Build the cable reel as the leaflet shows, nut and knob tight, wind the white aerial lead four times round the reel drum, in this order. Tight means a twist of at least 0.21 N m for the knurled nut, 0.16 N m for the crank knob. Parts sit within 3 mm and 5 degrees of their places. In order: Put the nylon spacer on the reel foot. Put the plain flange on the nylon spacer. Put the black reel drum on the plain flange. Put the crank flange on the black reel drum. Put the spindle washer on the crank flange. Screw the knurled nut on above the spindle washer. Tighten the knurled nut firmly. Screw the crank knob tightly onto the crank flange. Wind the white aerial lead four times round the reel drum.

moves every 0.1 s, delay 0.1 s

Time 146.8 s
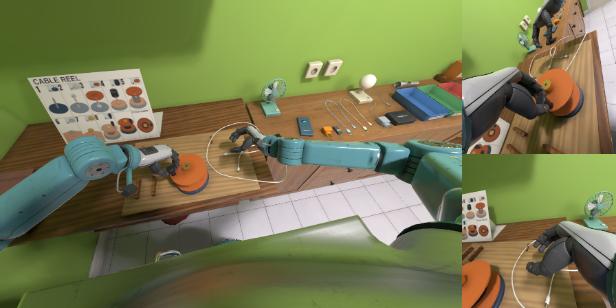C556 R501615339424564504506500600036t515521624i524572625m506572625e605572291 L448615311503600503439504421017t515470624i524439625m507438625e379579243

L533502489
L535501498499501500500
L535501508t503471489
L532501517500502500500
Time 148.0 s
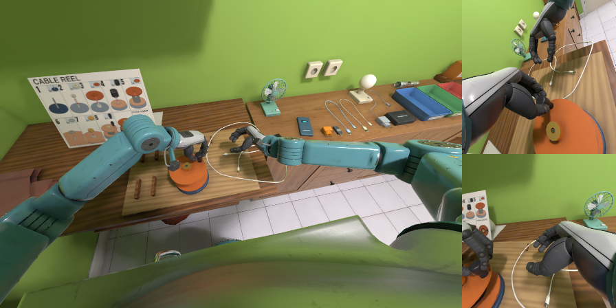C556 R501615339424564505506500600036t515521624i524572625m506572625e605572291 L468615328502600501435502424017t515470624i524439625m507438625e398584264

L465501505500501499500
L464501496
L467501486500501500500
L472501478
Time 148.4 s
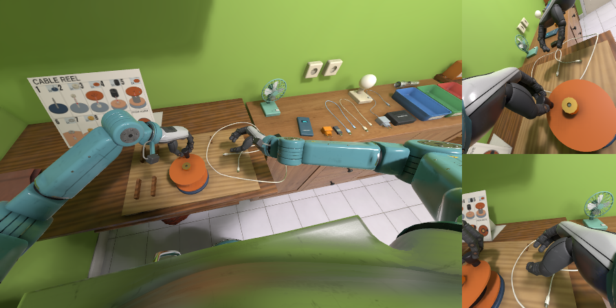C556 R501615339424564504506500600036t515521624i524572625m506572625e605572291 L455615331503600501434503425017t515470624i524439626m507438625e391581260

L480501470500501501500
L488501466500502500500
L498501465
L507501465
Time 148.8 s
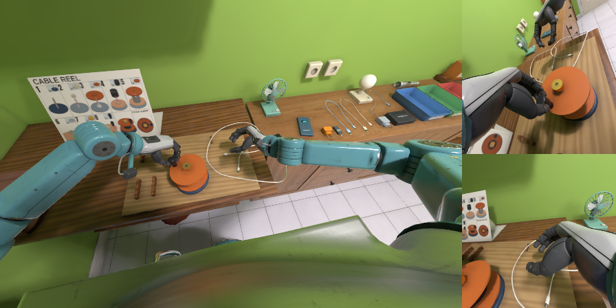C556 R501615339424564504506500600036t515521624i524572625m506572625e605572291 L446615320503600502432503426017t515470624i524439625m507438625e382579248

L517502469499501501500
L525502474499502501500
L531502482499502500500
L534501490
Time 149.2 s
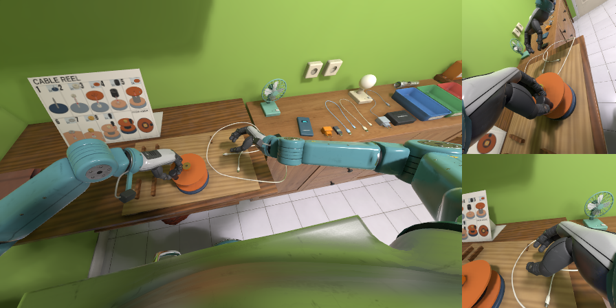C556 R501615339424564504506500600036t515521624i524572625m506572625e605572291 L452615308502600502431503427017t515470624i524439625m507438625e380580243

L532501500500501500500
L528501507500501500500
L522501510500501500500
L516501512500502500500
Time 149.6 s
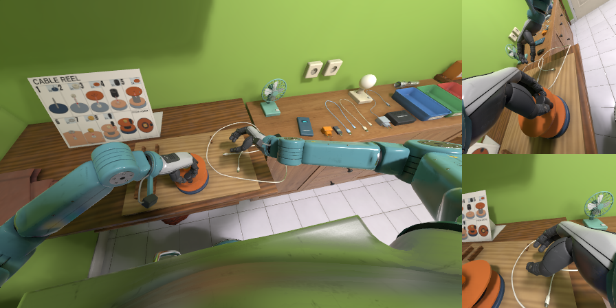C556 R501615339424564504506500600036t515521624i524572625m506572625e605572291 L465615307502600502430503428017t516470624i524439625m507438625e388586250

L511501512
L508501511500501500500
L506501510500503500500
L504501509500505499500
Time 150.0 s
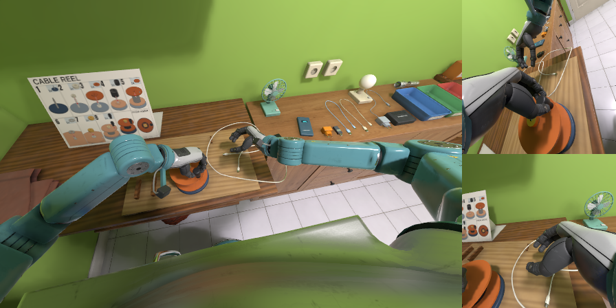C556 R501615339424564505506500600036t515521624i524572625m506572625e605572291 L470615311502600502429503430017t516470625i524439626m507438625e394587256

L503501508500505499500
L503501509500505500500
L503501509500506500500
L503501509500506499500t497471488m499511495
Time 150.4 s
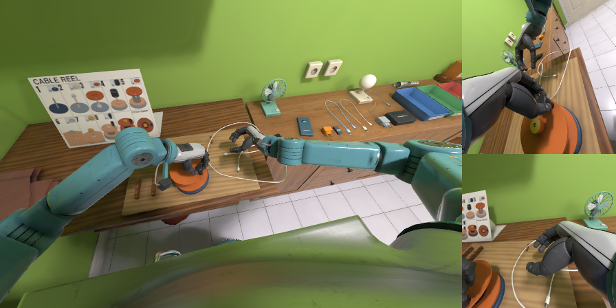C556 R501615339424564505506500600036t515521624i524572625m506572625e605572291 L471615315502600501424502435016t521471625i524439626m507440625e395586259

L502501507501505499500
L501501505t493471489i498515494m499509496
L501500504501502500500
L501500504500502500500
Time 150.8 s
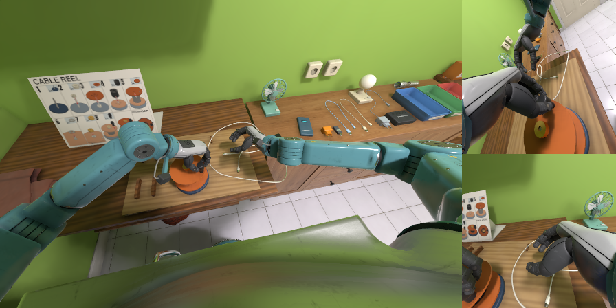C556 R501615339424564505506500600036t515521624i524572625m506572625e605572291 L472615317503600501421503439015t523470624i524438626m506441624e396585261

L501501504500503500500t491471489m500508496
L501501505
L500501505501502499500t489471488
L500501505501503499500
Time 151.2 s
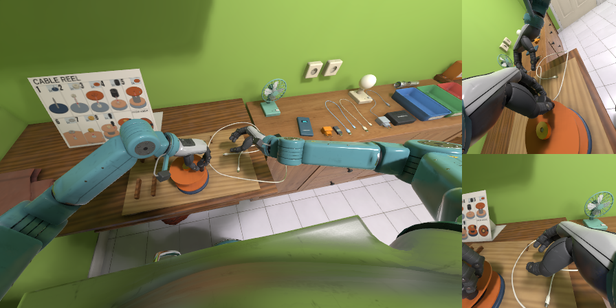C556 R501615339424564505506500600036t515521624i524572625m506572625e605572291 L472615319502600501419502441015t523470624i525439625m505442624e396585262

L500501505
L500501505501502500500t488471488
L500501505501503500500
L500501505t486472488
